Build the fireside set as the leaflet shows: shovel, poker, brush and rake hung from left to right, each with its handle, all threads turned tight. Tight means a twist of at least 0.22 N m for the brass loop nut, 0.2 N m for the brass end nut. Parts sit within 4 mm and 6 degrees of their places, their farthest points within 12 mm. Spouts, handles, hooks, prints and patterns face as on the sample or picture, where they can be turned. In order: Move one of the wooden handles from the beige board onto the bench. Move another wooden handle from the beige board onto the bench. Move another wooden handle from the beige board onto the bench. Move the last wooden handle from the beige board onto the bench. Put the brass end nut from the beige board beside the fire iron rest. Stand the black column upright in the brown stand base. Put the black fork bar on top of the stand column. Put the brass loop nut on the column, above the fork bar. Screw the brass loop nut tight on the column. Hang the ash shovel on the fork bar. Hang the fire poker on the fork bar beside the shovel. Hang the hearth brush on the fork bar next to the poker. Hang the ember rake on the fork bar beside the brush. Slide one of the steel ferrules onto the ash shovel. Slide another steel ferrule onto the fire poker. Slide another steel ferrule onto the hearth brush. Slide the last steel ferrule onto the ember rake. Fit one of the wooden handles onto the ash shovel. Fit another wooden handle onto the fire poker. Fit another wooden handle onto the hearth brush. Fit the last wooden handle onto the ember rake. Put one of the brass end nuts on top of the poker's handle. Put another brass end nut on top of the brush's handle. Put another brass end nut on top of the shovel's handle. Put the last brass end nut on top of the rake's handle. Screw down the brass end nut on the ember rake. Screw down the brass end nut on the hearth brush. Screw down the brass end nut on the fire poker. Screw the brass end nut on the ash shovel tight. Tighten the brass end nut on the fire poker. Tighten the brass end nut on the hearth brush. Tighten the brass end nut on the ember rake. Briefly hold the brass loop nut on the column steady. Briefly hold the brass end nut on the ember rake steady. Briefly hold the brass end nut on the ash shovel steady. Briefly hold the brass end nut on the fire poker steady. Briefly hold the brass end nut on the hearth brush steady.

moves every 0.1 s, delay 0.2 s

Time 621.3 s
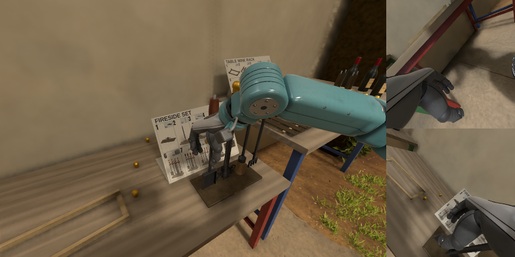C531 R509570334500600500437500577044t515517624i522576625m504576625e595540309 L403680190500600500527500404049t515485624i521421626m504421625e455584146 E485531

B505560499
B505559499
B504555499
B503548499
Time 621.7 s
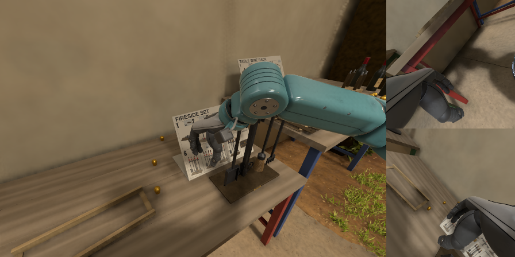C531 R509570334500600500437500577044t515517624i522576625m505576625e595540309 L404681190500600500527500404049t515485624i521421626m504421625e455584146 E485531

B503537500
B502525500
B501511500
hold
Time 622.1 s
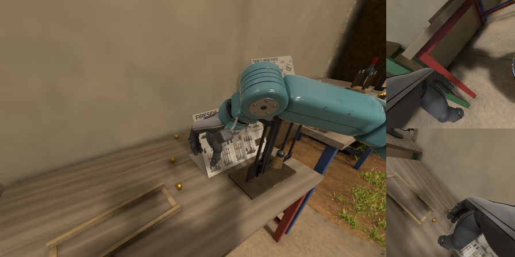C531 R509570334500600500437500578044t515517624i522576625m505576625e596539309 L404681190501600500526500404049t515485624i521421626m504421625e456584146 E485531

hold
hold
hold
hold
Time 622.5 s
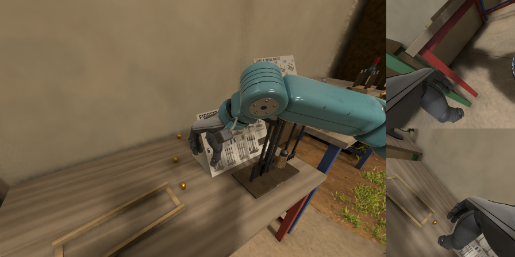C531 R509570334500600500437500578044t515517624i522576625m505576625e595539309 L404680190500600500527500404049t515485624i521421626m504421625e455584146 E485531

hold
R495506507500500501500
R489512514499500502500
R484520523498500502500
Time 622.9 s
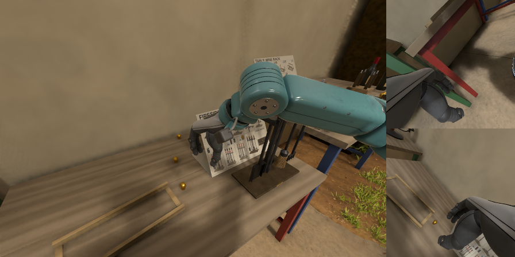C531 R509570334500600500437500578044t515517624i522576625m505576625e595539309 L404681190500600500526500404049t515485624i521421626m504421625e455584146 E485531

R480525528498500502500
R479531531498501502500
R480534531499501502500
R483538529500500502500
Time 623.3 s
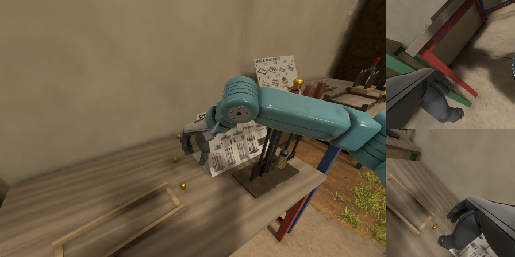C531 R501579344497600497437500578044t515517624i522576625m505576625e590544312 L404681190500600500527500404049t515485624i521421626m504421625e455584146 E485531

R485541527e483517504
R488543525501501500500
R489544524
R491546521502500499500
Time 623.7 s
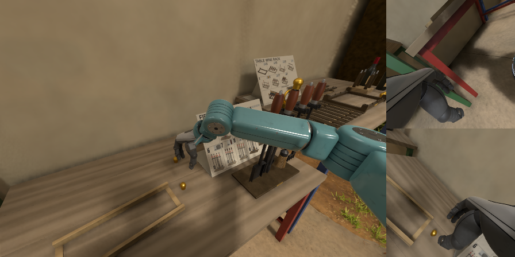C531 R494596356495600496437500578044t515517624i522576625m505576625e582552314 L404681190500600500527500404049t515485624i521421626m504421625e455585146 E485531

R493546519502499498500
R495545516502499498500
R496542513502500498500e485516499
R497533510502500498500
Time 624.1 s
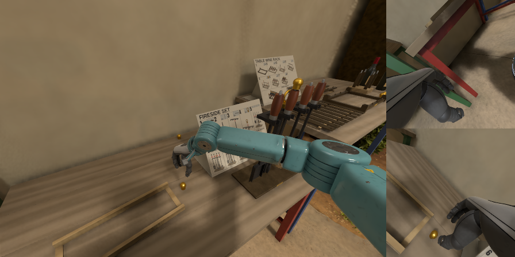C531 R491615365498600497437501578044t515517624i522576625m504576625e573561315 L404681190500600500527500404049t515485624i521421626m504421625e455585146 E485531

R498521507502500499500
R499510503
hold
R500500500
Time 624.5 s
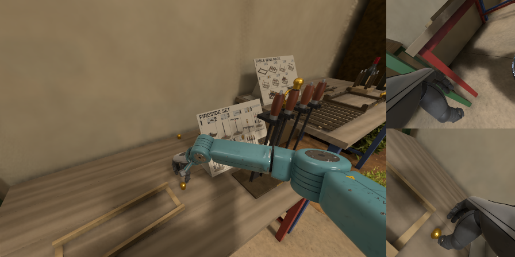C531 R490627369500600500437500578044t515517624i522576625m504576625e568566315 L404680190500600500526500404049t515485624i521421626m504421625e455584146 E485531

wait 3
R501500500
hold
R501500500
hold
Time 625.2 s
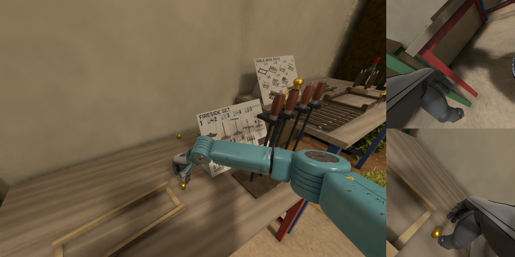C531 R490627369500600500437500578044t515517624i522576625m504576625e568567314 L404681190500600500527500404049t515485624i521421626m504421625e455584146 E485531

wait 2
R500509500500499499500
R500519500
R500523500
R500522500
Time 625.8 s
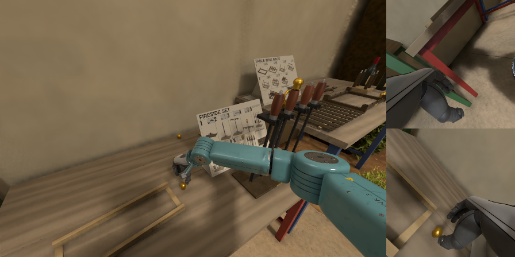C531 R490630369500600500436500577044t515517624i522576625m504576625e568567314 L404681190500600500527500404049t515485624i521421626m504421625e455584146 E485531

R500519500
R500516499
R499509500
R500504500
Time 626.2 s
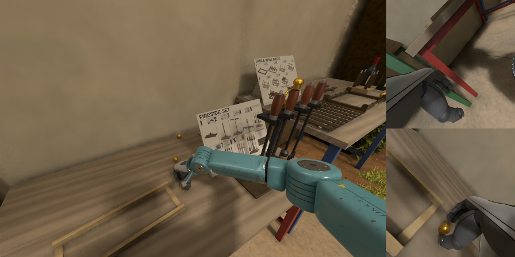C531 R490638369500600500436500577044t515517624i522576625m504576625e565572313 L404680190500600500527500404049t515485624i521421626m504421625e455584146 E485531

hold
Rt500504500i500498500m500498500
Rt500506500i500496500m500496500
Ri500496500m500496500
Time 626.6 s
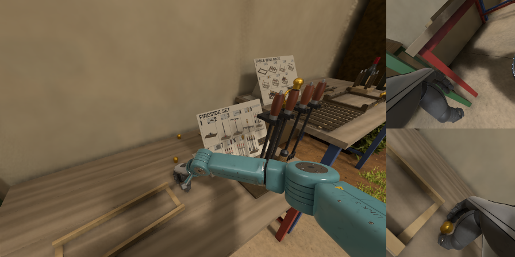C531 R490640369500600500436500577044t515517624i522576625m505576625e565573313 L404680190500600500526500404049t515485624i521421626m504421625e455584146 E485531

Rt500505500i500496500m500496500
Rt500504500i500496500m500496500
Rt500504500i500496500m500496500
Rt500504500i500496500m500496500
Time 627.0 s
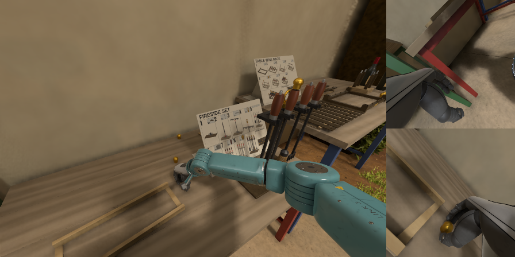C531 R490640369500600500436500577032t515524624i522571625m505571625e565573312 L404680190500600500527500404049t515485624i521421626m504421625e455584146 E485531

Rt500504500i500496500m500496500
Rt500504500i500496500m500496500
Rt500502500i500496500m500496500
Rt500502499i499499500m499500500
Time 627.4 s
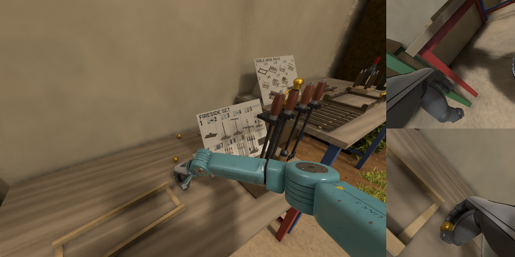C531 R490640369500600500436500577023t515528625i522566625m505566625e565573313 L404680190500600500527500404049t515485624i521421626m504421625e455584146 E485531

Rt501508498i499497499m500499499
Rt501513497i499494498m500498499
Rt501513497i500493498m500497499
Rt501513497i500491498m500495499
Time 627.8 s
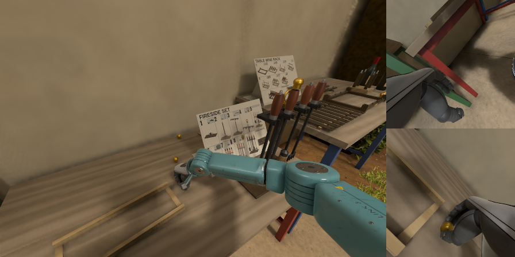C531 R490640369500600500436500577021t515529624i521566625m504565625e565573312 L404680190500600500527500404049t515485624i521421626m504421625e455584146 E485531

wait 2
Rt500512496
hold
R500498500
R500488500
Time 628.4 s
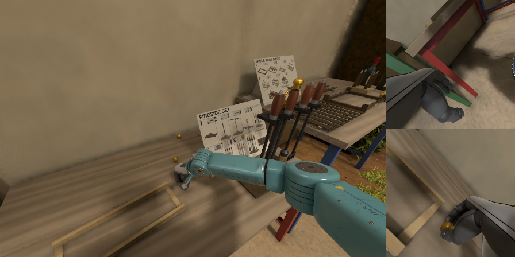C531 R490640369500600500436500577020t515530624i521565625m504565625e565573312 L404680190500600500527500404049t515485624i521421626m504421625e455584146 E485531

R501476500
R505463501501502500500e512480505
R511454503500503500500e516475506
R517449504500504500500e519474505
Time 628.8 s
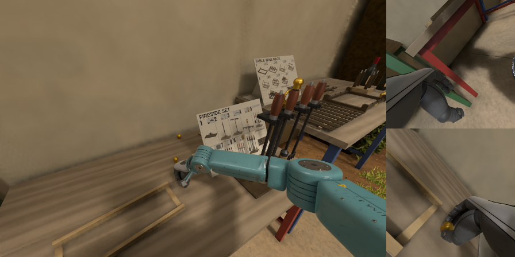C531 R490635369500600500436500577020t515530624i521565625m504565625e566571313 L404680190500600500527500404049t515485624i521421626m504421625e455584146 E485531

R520450505500506500500e520475503
R521449505500506500500
R521449505500506500500
R522450505500506500500
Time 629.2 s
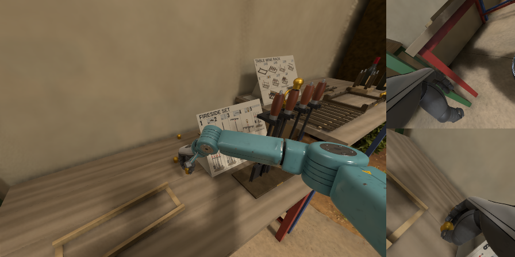C531 R497615370500600501441500581020t515530624i521565625m504565625e574560315 L404681190500600500526500404049t515485624i521421626m504421625e455584146 E485531

R522450505500506500500
R522450505499506500500e511475498
R521449505499506500500e509474498
R521449506500506500500e507475498
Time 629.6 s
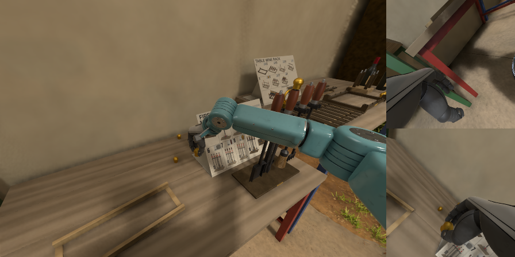C531 R506594373500600501449499586020t515530624i521565625m504565625e582551314 L404680190500600500526500404049t515485624i521421626m504421625e455584146 E485531

R521450506500506499500e505477497
R522450505500506499500e503477497
R522449504500506500500e503477496
R522450505500507500500e501476496
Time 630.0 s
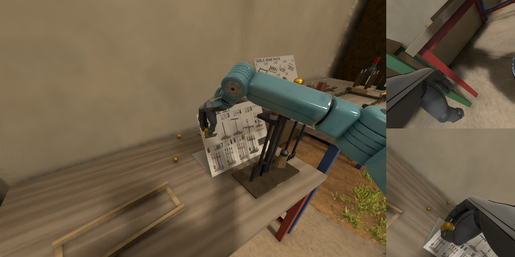C531 R515572375500600501457500590020t515530624i521565625m504565625e585541313 L404680190500600500526500404049t515485624i521421626m504421625e455584146 E485531

R521449506500507500500
R521450505500506500500
R522450505501506500500
R525452506501507500500
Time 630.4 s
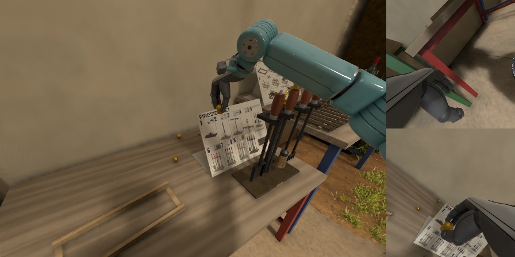C531 R524551377500600500466500594020t515530624i521565625m504565625e585530312 L404680190500600500526500404049t515485624i521421626m504421625e455584146 E485531

R529454506500508499500
R535460506500510499500
R541466506501512500500
R547476506501513500500e508484490
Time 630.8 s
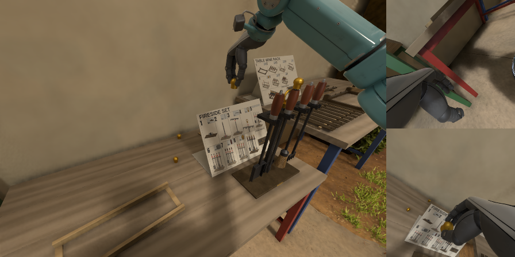C531 R535530379500600501475500597020t515530624i521565625m504565625e582521310 L404680190500600500527500404049t515485624i521421626m504421625e455584146 E485531

R552484506500514500500
R554492506500514500500
R554497506501515500500
R554499506501515499500
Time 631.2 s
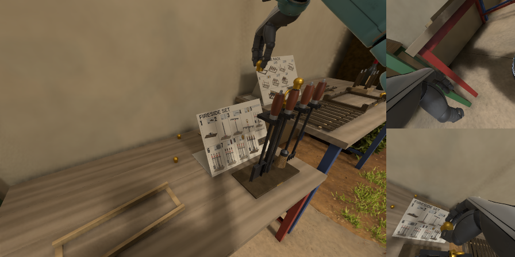C531 R555519382500600501494499600020t515530624i521565625m504565625e584514306 L404680190500600500527500404049t515485624i521421626m504421625e455584146 E485531

R555499506500515499500t501512497m501495497
R554500506500515500500
R553501506501514500500
R547505505501513500500
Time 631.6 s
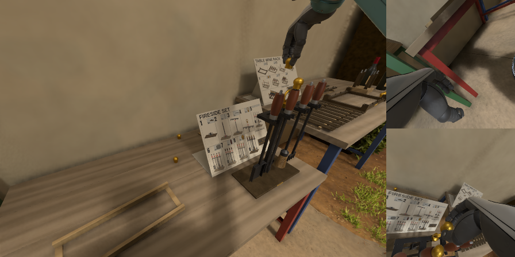C531 R578518384500600501516499599020t515530624i521565625m504565625e589513304 L404680190500600500527500404049t515485624i521421626m504421625e455584146 E485531

R538509504500510499500
R522515503500506499500
R508518501e519512496
R501512500
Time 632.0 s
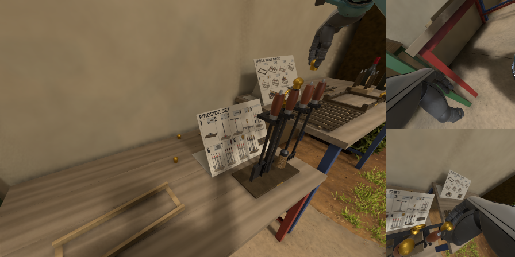C531 R598520386500600501533499594020t515530624i521564625m505565624e590513303 L404680190500600500527500404049t515485624i521421626m504421625e455584146 E485531

R499504499
hold
hold
R498505500
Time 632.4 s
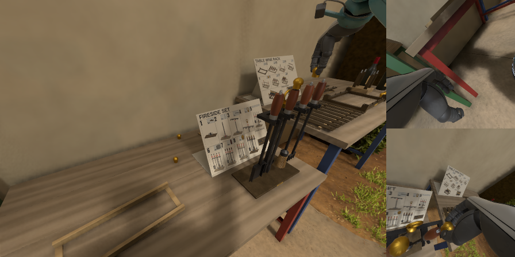C531 R600525387501600502535498593020t515530624i521564625m505565624e596517302 L404680190500600500527500404049t515485624i521421626m504421625e455584146 E485531

R497510501499500499500
R498511501
R499509500500500499500
R500507500
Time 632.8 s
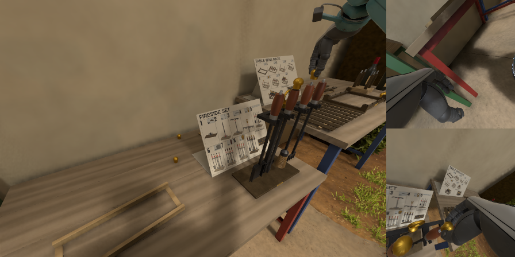C531 R599528387501600501535498594020t515530624i521564625m505565624e597518302 L404680190500600500527500404049t515485624i521421626m504421625e455584146 E485531

R500505500
R500503500
hold
hold
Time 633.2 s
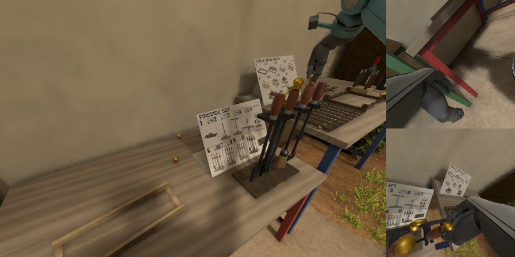C531 R599531387502600501535498594020t515530624i521564625m505565624e599520302 L404680190500600500526500404049t515485624i521421626m504421625e455584146 E485531

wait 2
R500501500t502512497i499492497m500496499
R500502500500503500500
R500502501500516500500
R499502502500529500500
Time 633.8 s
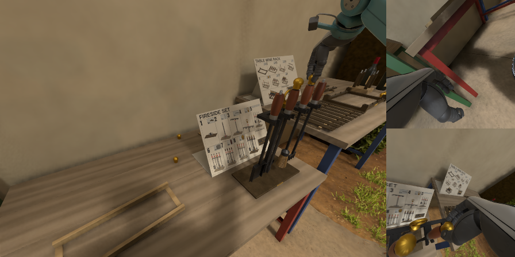C531 R599531387502600501536498593020t515530624i521564625m505565624e599521302 L404680190500600500527500404049t515485624i521421626m504421625e455584146 E485531

R499501502500536500500
R500501501500536500500t501509498i500495499m500497499
R500501500500523499500t500503500i500498500m500499500
R500501500500509499500t500499500i500501500m500501500
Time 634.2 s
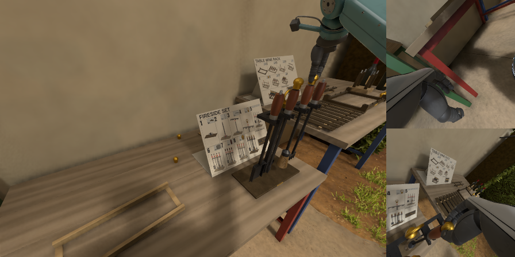C531 R599532387502600500570498571019t515530624i521563625m505565624e592519305 L404680190500600500527500404049t515485624i521421626m504421625e455584146 E485531

Rt500499500i500502500m500501500
R500500500t500498500i500502500m500502500
Rt500497500i500503500m500502500
Rt500493500i500506500m500506500
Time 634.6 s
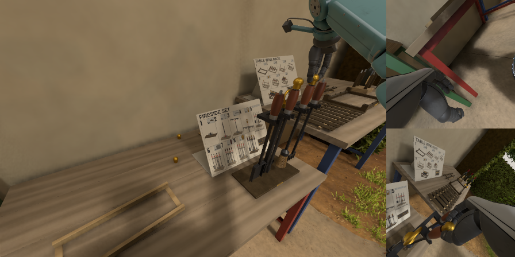C531 R599532387503600500580498560022t514528624i521565625m504567625e585517307 L404680190500600500527500404049t515485624i521421626m504421625e455584146 E485531

Rt501492500i500508500m500508500
hold
Rm500502500
hold
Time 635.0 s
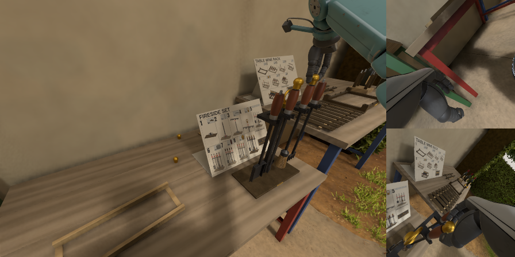C531 R599532387503600500580498560037t515521625i521572625m504574625e586517307 L404680190500600500527500404049t515485624i521421626m504421625e455584146 E485531

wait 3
R500489500
R500478501
R499477499e451475501
R499487498e464484499
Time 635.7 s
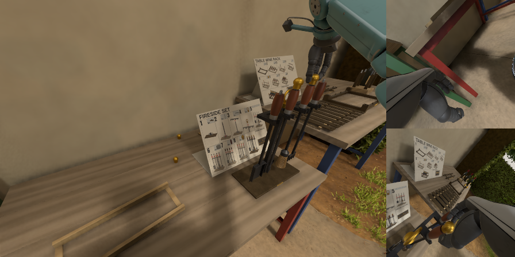C531 R599530387503600500580498560040t515520625i521574625m504575625e584516307 L404680190500600500527500404049t515485624i521421626m504421625e455584146 E485531

Re485494499
R502499499500500500500
hold
hold
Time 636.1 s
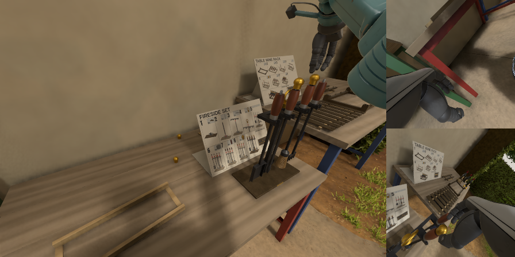C531 R599524387503600500580498561040t515520625i521574625m504575625e570510308 L404680190500600500527500404049t515485624i521421626m504421625e455584146 E485531

B499499500
B492497500
B478494500
R501499498 B463491500
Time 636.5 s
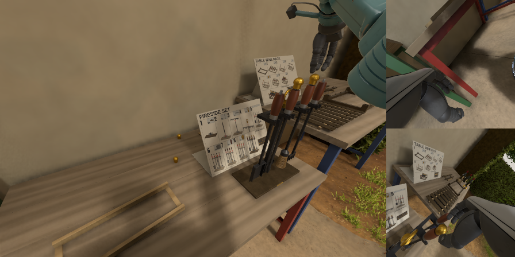C531 R599524387503600500580498561040t515520625i521574625m504575625e570510307 L404680190500600500527500404049t515485624i521421626m504421625e455584146 E485531

B452488500
B447486501
B447485501
B452487500
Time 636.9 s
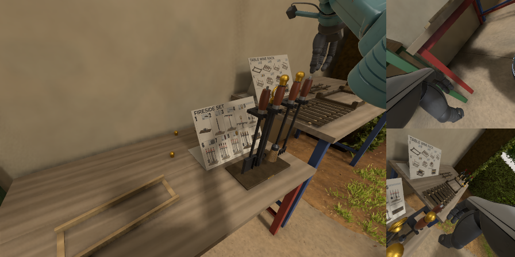C531 R599524387503600500580498561040t515520625i521574625m504575625e570510307 L404680190500600500526500404049t515485624i521421626m504421625e455584146 E485531

B462490500
B475493500
hold
hold
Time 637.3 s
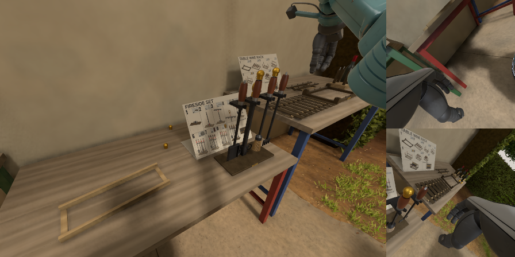C531 R599524387503600500580498561040t515520625i521574625m504575625e570510308 L404680190500600500527500404049t515485624i521421626m504421625e455584146 E485531

hold
hold
hold
hold
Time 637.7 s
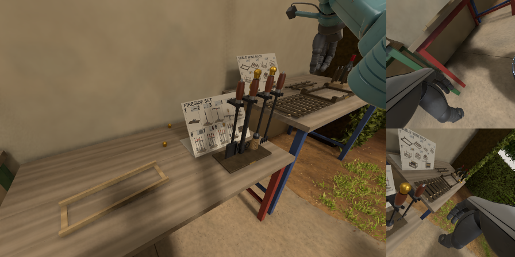C531 R599524387503600500580498561040t515520625i521574625m504575625e571510307 L404680189500600500527500404049t515485624i521421626m504421625e455584145 E485531

hold
R500505499t500498500i500502501m500502501e528502497
R500511496500501500500
R502515493500502500500t500498500i500502500m500501500
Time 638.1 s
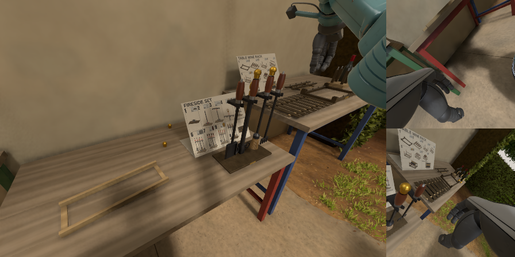C531 R599524387503600500580498561040t515520625i521574625m504575625e570510307 L404680190500600500527500404049t515485624i521421626m504421625e455584146 E485531

R500521490500503501500
R498532485500504501500
R499543481500505501500
R499547480500505501500
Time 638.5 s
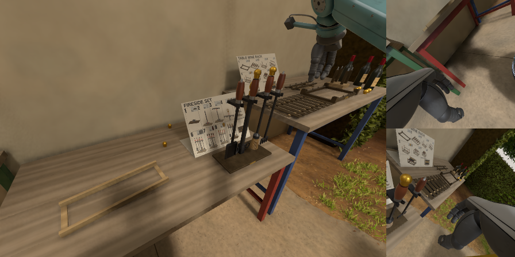C531 R599532383503600500582498558043t515518625i522576625m504576625e588513304 L404680190500600500526500404049t515485624i521421626m504421625e455584146 E485531

R498548480500505501500e531520487
R498548480500505501500e526520488
R499548479499505501500e522520489
R499548480499505501500
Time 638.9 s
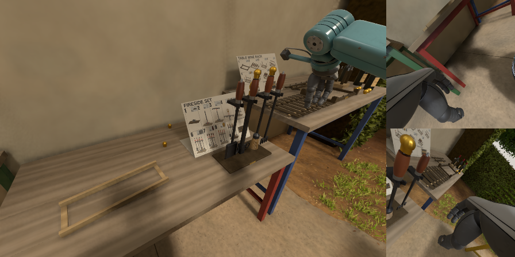C531 R599552375502600501586498551044t515518625i522577625m504576625e605523299 L404680190500600500527500404049t515485624i521421626m504421625e455584146 E485531

R499548480499505501500
R499548479500506501500
R499548480500506501500
R499547480500505501500
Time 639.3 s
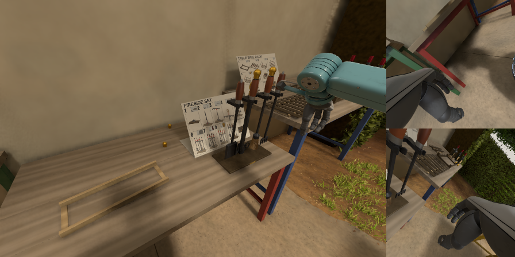C531 R598573366501600500590499544044t515518625i522577625m504576625e613532294 L404680190500600500527500404049t515485624i521421626m504421625e455584146 E485531

R499546480500505501500
R499544481500505501500e507510493
R499538484499504501500
R500527488499503500500
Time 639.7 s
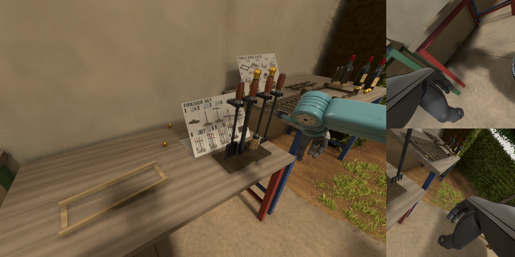C531 R598593358500600501593499537044t515518625i522577625m504576625e618539290 L404680190500600500527500404049t515485624i521421626m504421625e455584146 E485531

R500516493500502500500
R500507497
hold
hold
